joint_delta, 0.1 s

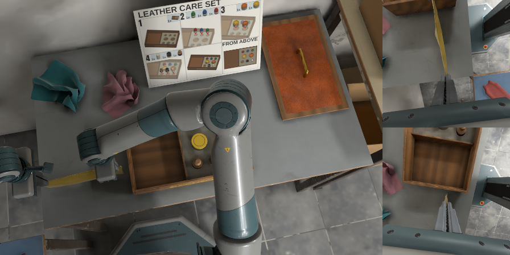R joints 132 6 -108 116 -55 64 3, 401 64 141, 0 0 -100, -100 -4 0, 2. L joints 115 60 -90 137 114 -96 -10, 392 278 140, 0 0 -100, -100 -3 0, 2. Torso joints 518. Base. Camera 145 -124 1264, 29 -6 -95, -17 -99 1

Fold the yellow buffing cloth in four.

R492496492503488491505498 L487501494505483507501499 B500500500
